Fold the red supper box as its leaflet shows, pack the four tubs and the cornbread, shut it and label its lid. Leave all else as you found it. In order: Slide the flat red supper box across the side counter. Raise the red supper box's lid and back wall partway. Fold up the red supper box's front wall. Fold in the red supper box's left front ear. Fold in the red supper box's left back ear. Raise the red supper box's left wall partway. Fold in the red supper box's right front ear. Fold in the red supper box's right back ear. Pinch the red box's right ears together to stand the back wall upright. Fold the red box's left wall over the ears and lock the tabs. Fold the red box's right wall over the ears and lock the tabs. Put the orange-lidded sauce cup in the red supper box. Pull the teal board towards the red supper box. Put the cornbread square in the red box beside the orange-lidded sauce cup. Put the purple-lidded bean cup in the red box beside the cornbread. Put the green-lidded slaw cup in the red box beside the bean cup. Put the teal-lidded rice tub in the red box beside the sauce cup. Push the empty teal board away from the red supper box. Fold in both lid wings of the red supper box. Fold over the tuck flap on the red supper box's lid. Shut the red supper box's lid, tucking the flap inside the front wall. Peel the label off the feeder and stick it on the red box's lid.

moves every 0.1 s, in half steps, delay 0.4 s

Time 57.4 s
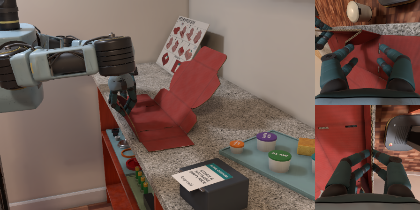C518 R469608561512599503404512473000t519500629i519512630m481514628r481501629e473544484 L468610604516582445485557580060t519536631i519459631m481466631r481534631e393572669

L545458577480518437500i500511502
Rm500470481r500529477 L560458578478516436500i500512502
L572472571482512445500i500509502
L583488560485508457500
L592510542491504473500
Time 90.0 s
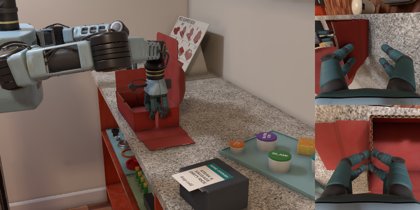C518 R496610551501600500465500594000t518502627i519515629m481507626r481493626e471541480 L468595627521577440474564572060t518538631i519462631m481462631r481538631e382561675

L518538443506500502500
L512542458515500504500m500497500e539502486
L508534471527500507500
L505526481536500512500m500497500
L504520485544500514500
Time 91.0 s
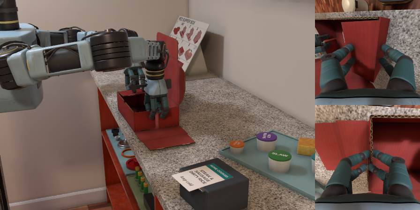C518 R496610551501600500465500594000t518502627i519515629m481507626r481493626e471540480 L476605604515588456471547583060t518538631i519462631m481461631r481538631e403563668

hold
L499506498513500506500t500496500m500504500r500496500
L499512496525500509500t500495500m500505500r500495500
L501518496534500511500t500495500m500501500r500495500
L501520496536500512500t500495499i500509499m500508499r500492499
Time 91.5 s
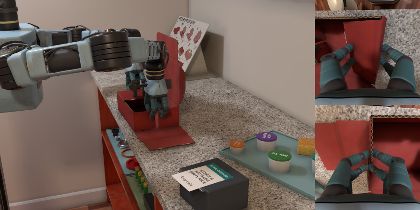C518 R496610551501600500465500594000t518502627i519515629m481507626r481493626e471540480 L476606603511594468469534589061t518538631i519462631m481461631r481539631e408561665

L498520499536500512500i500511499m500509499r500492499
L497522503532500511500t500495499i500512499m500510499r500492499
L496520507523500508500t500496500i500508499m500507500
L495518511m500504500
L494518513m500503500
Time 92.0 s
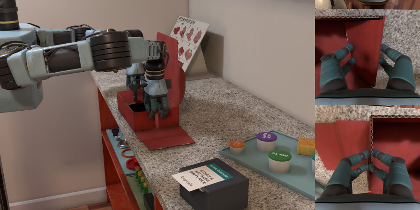C518 R496610551501600500465500594000t518502627i519515629m481507626r481493626e471540480 L476609604505599484468516593055t518534631i519463631m481464631r481534631e415560660

L494516515t500494499i500508499m500507499r500492499
L494514513
L495510511t500495499i500507499m500507499r500494499
Lt500496500i500506499m500506499r500495499
Lt500496500i500507499m500506499r500495499
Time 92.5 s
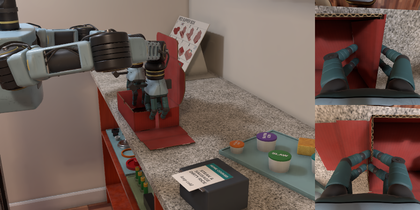C518 R496610551500600501465500594000t518502627i519515629m481507626r481493626e471540480 L476613605500600500467500595041t518529630i519471630m481472630r481527630e419559657

R498500499500500500500 L498500499t500496500i500508499m500507499r500495499
Lt500495499i500510498m500509498r500494499
Lt500495499i500510498m500510498r500493499
Li500511498m500510498r500491498
Lt500495499i500511497m500511497r500489497
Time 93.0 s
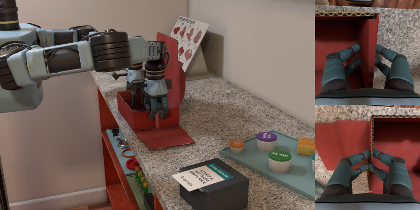C518 R496610551500600501465500594000t518502627i519515629m481507626r481493626e471540480 L475615607500600500467500595028t518521629i519477630m481477630r481519629e418560658

Lt500494498i500512496m500511496r500488496
L497502503i500513495m500513496r500487495
L496508507t500493498i500514495m500514495r500486495
L495510509t500492497i500515494m500515494r500485494
L496512507i500517494m500516494r500484494
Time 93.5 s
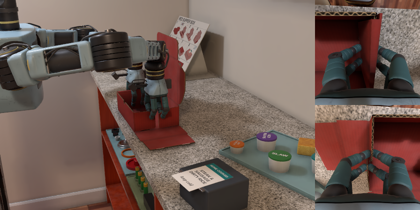C518 R496610551501600501465499594000t519502627i519515629m481507626r481493626e471540480 L475615607500600500467500594022t518518629i519480630m481481630r481518630e418560658

Lt500491497i500518493m500518493r500483493
Li500519493m500519493r500482493
Lt500490497i500520492m500520492r500481492
Lt500490496i500522491m500521491r500480491
L497512503t500489496i500523491m500522491r500479491
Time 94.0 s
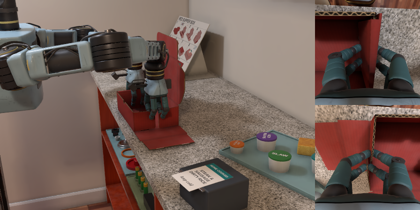C518 R496610551501600501465499594000t519502627i519515629m481507626r481493626e471540480 L475615608500600499467501594020t518517629i519481629m481481629r481517629e417560658

R499500502 Lt500488495i500523490m500523490r500478490
hold
L498508499500500500500t500490496m500517492r500479489
Lt500488496i500518492m500518492r500478488
Lt500487495i500519491m500519491r500477487
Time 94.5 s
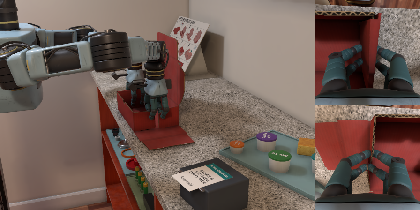C518 R496610551501600501465499594000t519502627i519515629m481507626r481493626e471540480 L475616608500600500467500594016t518515628i519484629m481484628r481515629e417560658

Lt500487495i500520490m500520490r500476487
Lt500486494i500522488m500522488r500475486
L501506498t500486493i500523487m500523487r500474485
L501508498t500485493i500524487m500524487r500473484
L499510498t500485492i500525485m500525485r500472482
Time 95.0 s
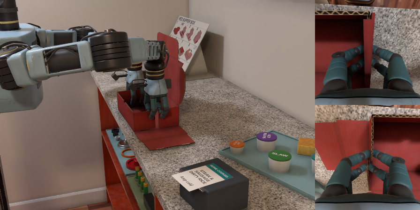C518 R496610551501600501465500594000t519502627i519515629m481507626r481493626e471540480 L474616609500600500467500594003t518510627i519490627m481490627r481510627e417561658

L499512498
L499514498t500483491i500527483m500526483r500471480
hold
L501516498
hold
Li500528482m500528482r500472482
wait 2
L500500500500500500500
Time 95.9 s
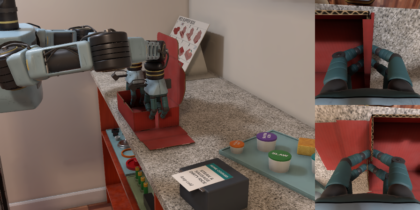C518 R496610551501600501465500594000t519502627i519515629m481507626r481493626e471540480 L474616609500600500467500594003t518509627i519491627m481491627r481509627e417561658

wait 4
L498500499
hold
hold
hold
Lt500488494i500521488m500521488r500479488
Lt500496498i500506497m500506497r500494497
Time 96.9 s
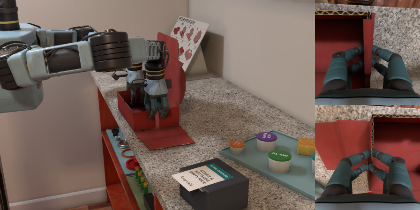C518 R496610551501600501465500594000t519502627i519515629m481507626r481493626e471540480 L475616609500600500467500594003t518510627i519491627m481491627r481510627e417561658

Lt500501500i500499500m500499500r500501500
Lt500503500i500497500m500497500r500503500
L498500499
hold
Lt500501500i500499500m500499500r500501500
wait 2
Lt500502501i500498501m500498501r500502501
Lt500505502i500495502m500495502r500505502
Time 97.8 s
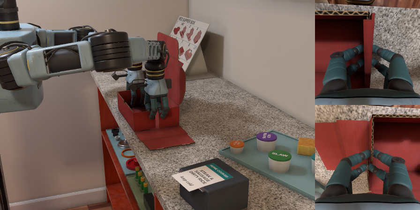C518 R496610551501600501465500594000t519502627i519515629m481507626r481493626e471540480 L475616609500600500467500594011t518513627i519487628m481487628r481513627e416561659

Lt500506503i500494503m500494503r500506503
L498494499t500505502i500494502m500494502r500506502
L499474498t500504502m500496502
L499452498i500497501m500497501r500503501
L499432498
L499422498
L498422499
L498434499
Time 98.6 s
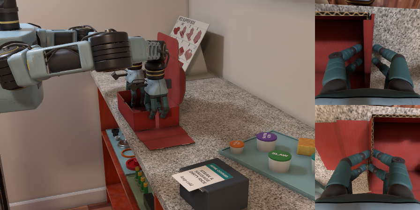C518 R496610551501600501465500594000t519502627i519515629m481507626r481493626e471540480 L475615609500600500467500594024t518520630i519480630m481480630r481520630e417560659

L498458499
hold
hold
hold
hold
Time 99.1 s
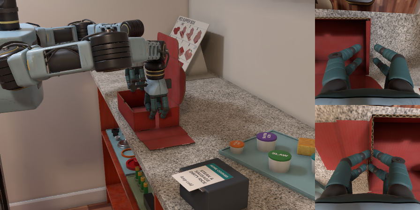C518 R496610551501600501465500594000t519502627i519515629m481507626r481493626e471540480 L475599608500600500467500594027t518522631i519478631m481478631r481521631e417554658

hold
hold
L501500498
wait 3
L498502499t500495500i500505500m500505500r500495500
L498504501
L499506502t500494500i500505500
